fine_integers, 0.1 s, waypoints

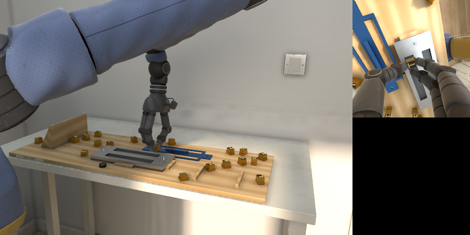R 669 -199 77, -18 -3 -98, -94 29 17, 10, tips 0 -20 176, 15 18 178, -15 8 176. Base. Camera -232 -723 447, 87 42 -26, 44 -90 1
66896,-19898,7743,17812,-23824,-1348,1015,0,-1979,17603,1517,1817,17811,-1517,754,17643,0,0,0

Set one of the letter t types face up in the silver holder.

66807,-19973,7320,17918,-23793,-1253,0,0,-1688,17496,1517,1353,17647,-1517,731,17631,-44,38,2
